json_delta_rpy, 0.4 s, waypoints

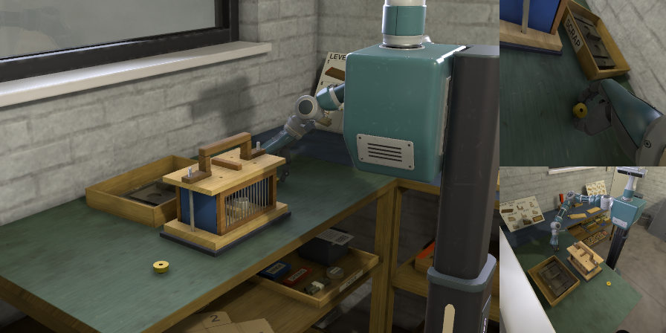R 515 -348 870, 0 -1 -100, 78 62 -1, 35, tips 15 23 124, 24 73 125, 6 74 125, -10 41 66, -21 39 59. Base. Camera -316 1100 1486, 50 -80 -33, -85 -53 -1

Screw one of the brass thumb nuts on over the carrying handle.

{"arm": {"position": {"x": 0.5, "y": 0.8, "z": -1.1}, "grip": 0.29, "thumb": {"thumb_x": 0.1, "thumb_y": -1.8, "thumb_z": 0.7}, "index": {"index_x": -0.1, "index_y": -9.3, "index_z": 0.5}, "middle": {"middle_x": 0.0, "middle_y": -9.4, "middle_z": 0.5}, "ring": {"ring_x": 0.0, "ring_y": 0.4, "ring_z": 0.4}, "little": {"little_x": 0.3, "little_y": -0.2, "little_z": 0.2}}}
